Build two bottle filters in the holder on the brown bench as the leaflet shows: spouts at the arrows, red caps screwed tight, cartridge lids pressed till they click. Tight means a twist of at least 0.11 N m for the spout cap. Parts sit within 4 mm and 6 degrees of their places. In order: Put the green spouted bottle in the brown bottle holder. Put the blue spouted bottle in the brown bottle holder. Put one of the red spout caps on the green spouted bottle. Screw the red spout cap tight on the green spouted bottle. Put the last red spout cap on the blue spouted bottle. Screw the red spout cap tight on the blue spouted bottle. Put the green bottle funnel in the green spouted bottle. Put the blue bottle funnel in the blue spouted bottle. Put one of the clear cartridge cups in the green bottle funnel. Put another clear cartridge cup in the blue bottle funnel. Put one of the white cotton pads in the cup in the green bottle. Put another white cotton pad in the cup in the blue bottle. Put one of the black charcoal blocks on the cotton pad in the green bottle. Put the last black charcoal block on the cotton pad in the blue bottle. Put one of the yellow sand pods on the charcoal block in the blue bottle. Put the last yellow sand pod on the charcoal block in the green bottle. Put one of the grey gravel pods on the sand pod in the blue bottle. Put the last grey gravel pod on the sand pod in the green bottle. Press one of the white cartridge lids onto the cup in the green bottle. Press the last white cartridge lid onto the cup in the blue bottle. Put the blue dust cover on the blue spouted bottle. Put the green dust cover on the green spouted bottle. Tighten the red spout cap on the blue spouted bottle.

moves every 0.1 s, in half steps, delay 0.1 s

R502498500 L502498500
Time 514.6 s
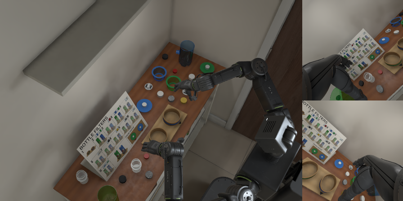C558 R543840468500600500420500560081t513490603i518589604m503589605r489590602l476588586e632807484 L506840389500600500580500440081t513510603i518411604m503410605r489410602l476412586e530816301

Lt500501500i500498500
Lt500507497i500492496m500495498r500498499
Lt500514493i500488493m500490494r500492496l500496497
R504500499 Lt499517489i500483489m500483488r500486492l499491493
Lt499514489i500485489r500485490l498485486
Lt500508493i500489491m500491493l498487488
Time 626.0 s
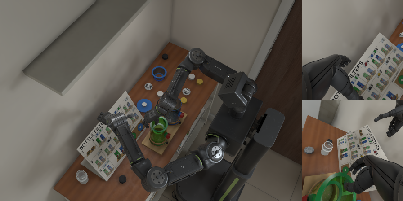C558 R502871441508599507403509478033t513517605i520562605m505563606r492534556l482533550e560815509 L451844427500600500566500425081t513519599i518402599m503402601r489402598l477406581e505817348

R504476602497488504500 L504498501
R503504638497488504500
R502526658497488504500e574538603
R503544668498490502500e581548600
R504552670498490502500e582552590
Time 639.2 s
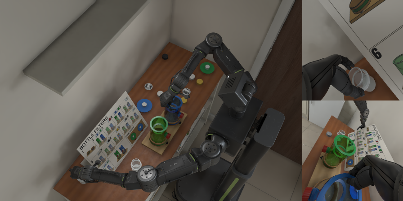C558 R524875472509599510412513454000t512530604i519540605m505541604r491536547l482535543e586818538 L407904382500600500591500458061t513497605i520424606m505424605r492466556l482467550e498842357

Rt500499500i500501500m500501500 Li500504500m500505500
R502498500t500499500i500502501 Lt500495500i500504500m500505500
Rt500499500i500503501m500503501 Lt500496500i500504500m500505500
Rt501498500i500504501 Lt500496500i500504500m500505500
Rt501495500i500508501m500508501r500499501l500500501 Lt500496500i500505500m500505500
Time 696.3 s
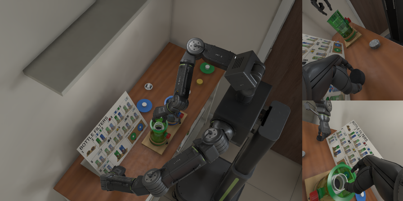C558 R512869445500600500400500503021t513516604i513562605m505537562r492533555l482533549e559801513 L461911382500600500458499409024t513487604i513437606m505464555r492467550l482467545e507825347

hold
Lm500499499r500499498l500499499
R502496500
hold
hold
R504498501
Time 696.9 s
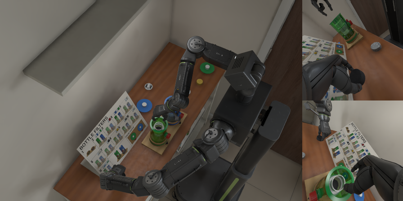C558 R512865445500600500400500503023t513515605i513564606m505537562r492534555l482533550e559799513 L461908382500600500458500409024t513487604i513437606m505463553r492466548l482465543e507822345

Lr500499500l500500499
L503496505
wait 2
Lr500499499
hold
L504498501
hold
R504496503t500499500i500502500 L506496503
R500476516500490500500t500493500i500507500e512474516 L513480522
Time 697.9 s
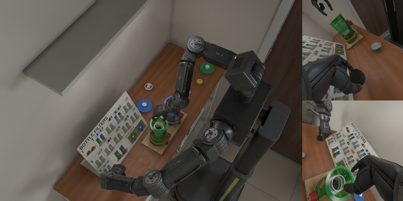C558 R512865445500600500400500503023t513515605i513564606m505537562r492534555l482533550e559799513 L461908382500600500458500409024t513487604i513437606m505463553r492464547l481465542e507822345

R497450538500480500500t500489500i500511500 L524462546
R495426568500464500500t500491500 L540436578
R497414592500450500500 L555418601
R505424610500442500500 L562404618e505456480
R514442615500440502500 L568398623e499458490
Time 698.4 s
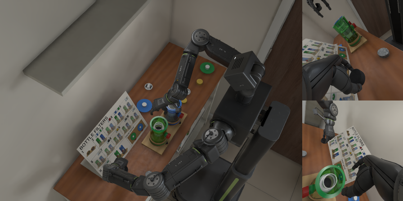C558 R511857452501600501401501489038t512505605i513574606m505537562r492534555l482533550e566791521 L465901391500600499458499409024t513487604i513437606m505463553r492464547l481465542e508818341

R525466612500444502500 L570396623e494462499
R531488607500448502500 L572394621502498498500
R542506601500450502500 L574394617
R551520600500452500500 L577394616
R559530597500454500500 L583400617
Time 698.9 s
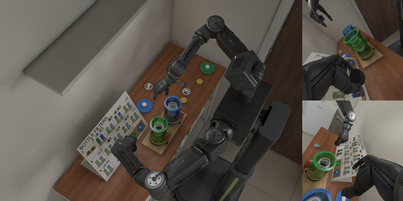C558 R515850474500600501412500453039t512504605i513575606m505537562r492534555l482533550e585787538 L478881415500600499459499409024t513487604i513437606m505463553r492464547l481465542e508811340

R567536598500458500500e592538547 L591406618
R577544598500458500500e597546544 L599422619e464478556
R585550599500458500500e604548539 L606440622
R595558602500458500500 L614460623
R600564605500458500500 L618476624502502500500
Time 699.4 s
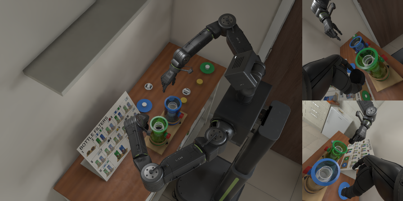C558 R527857492500600500429500430039t512504605i513575606m505537562r492534555l482533550e604794548 L494864438500600499459499409024t513487604i513437606m505463553r492464547l481465542e502807348

R608570606500458500500 L620490624
R613576605502456498500 L622502624e462498628
R613580603502458498500 L623512620
R613584601502458498500 L621518618
R611590600500460498500 L609520604
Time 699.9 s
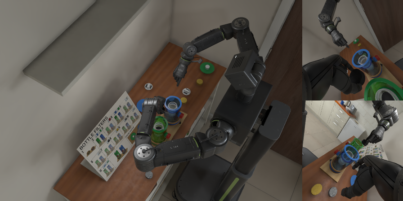C558 R546871513499600500451500413039t512504605i513575606m505537562r492534555l482533550e625804551 L516862462499600499459499409024t513487604i513437606m505463553r492464547l481465542e494805370

R609592598500460498500e547528494 L591520587
R606596596502462498500e533524495 L563514557
R604600591502462498500e521526495
R600604591502462498500e503530496 L515504510
R595606586502464498500e490532497 Lt500487498i502513497
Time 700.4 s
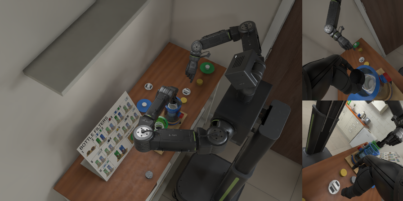C558 R567888532499600499474499403039t512504605i513575606m505537562r492534555l482533550e635810550 L533866478500600500458499409024t513487604i513437606m505463553r492464547l481465542e493808390

R582596576502466498500
R568584564502472498500 L500500498
R547556543502480498500
R525532522
hold
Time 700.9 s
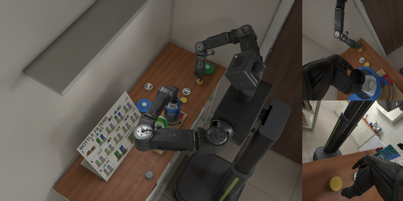C558 R582906547499600499494499400039t512504605i513575606m505537562r492534555l482533550e633816549 L533866479500600500459500409024t512487604i513438605m505463553r492464547l481465542e493808391

hold
hold
hold
hold
hold
L501500496
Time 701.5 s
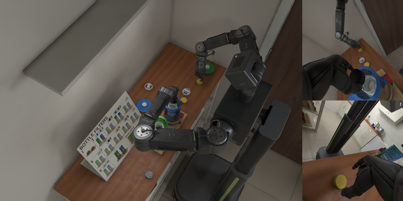C558 R583908548500600500496500400039t512504605i513575606m505537562r492534555l482533550e633817549 L533866479500600500459500409024t512487604i513438605m505463553r492464547l481465542e493808391

R499496494 L499500494
hold
hold
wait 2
R501510496 L499510496t502487498i501513497
R501524496t500502500i500498500 L497522494
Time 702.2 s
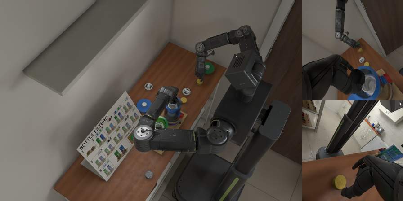C558 R583908548500600500496500400039t512504605i513575606m505537562r492534555l482533550e633817549 L533866478500600500459500409024t512487604i513438605m505463553r492464547l481465542e493809390

R501540496 L497538494
R501550496t500507500i500493500m500500498r500500499l500500499 L497550494
R500556498t500499500i500501500m499500500r500501500l500499500 L499554496
R500554498t500504500i500496500 L501554496e505526509
R500544498t500499500i500501500m500500501r500500501l500500501 L502544498500500500500
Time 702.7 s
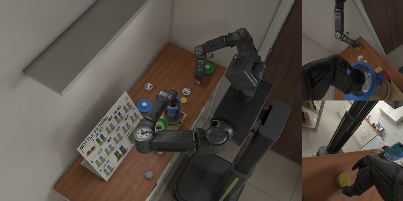C558 R583916548500600500496500400034t512507605i513572606m505537562r492534555l482533550e629821549 L532874478500600500459500409024t513487604i513438605m505463553r492464547l481465542e494813390

R500532498 L503532496
R501518496 L503518496
L501508496
hold
hold
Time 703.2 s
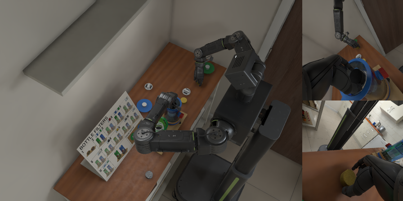C558 R583922548500600500496500400034t512507605i513571606m505537562r492534556l482533550e626825548 L532879478500600500459500409024t513487604i513438605m505463553r492464547l481465542e494815391

Rt500502500i500498500 Lt501490499i501509499
Rt500504500i500496500 Lt500497500i500503500
Rt500504500 Lt500501500i500499500
Rt500504500i500496500 Lt500501500i500499500
Rt500504500i500495500 Lt500502500i500499500
Rt500504500i500495500 Lt500502500i500498500
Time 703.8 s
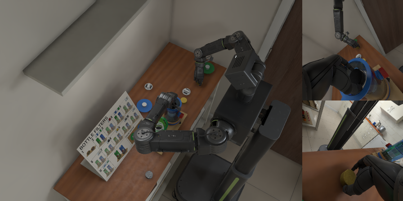C558 R583922548500600500496500400029t513511605i513567606m505537562r492534556l482533550e626825548 L532880478500600500459500409027t513488605i513436606m505463553r492464547l481465542e494815391

Rt500504500i500494500 Lt500502500
Rt500503499i500496499
Rt501507499i501492499m500500499r500500498l501500498
Rt501512498i501488498m500500497
R500496498t501513498r500500497 L500496498t500496500i500502500m500501509r500502509l501502508
R500480498t500514498i501488498m500500497l501500498 L500480498i500503500
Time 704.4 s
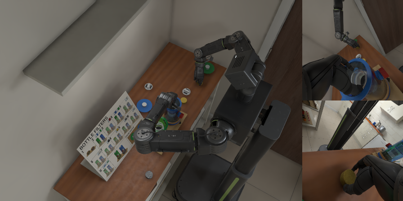C558 R583922548500600500496500400024t513513604i513563605m505537561r492534554l482533549e626825548 L532880478500600500459500409029t513490605i513434606m505463553r492464547l481465542e494815391

R500460498m500500497r500500498e511472508 L500460498t500491499i501508499m500500506r500501505l501501505
R503440496i502487497r500500498l500500498 L503440496t500487498i501513498m500499498r500499498l500499499
R503430496t501513498m500500497r500500498l500500498 L503428496t499500500i500498500m500500501r500500501l500500501
R503434496 L503432496m500500502
R500446498m500500498r500500498l500500498 L501446496m500500502l500500502
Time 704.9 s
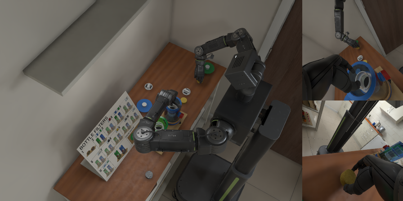C558 R583915548500600500496500400024t512514604i513563605m505537557r492534551l482533546e630820549 L532872478500600500459500409013t513479604i513444604m505463559r492466553l482467548e494812390

R500466498m500500498r500500498 L501466496m500500501
R500482498 L500482498
hold
Rm500501499r500501499l500501499
hold
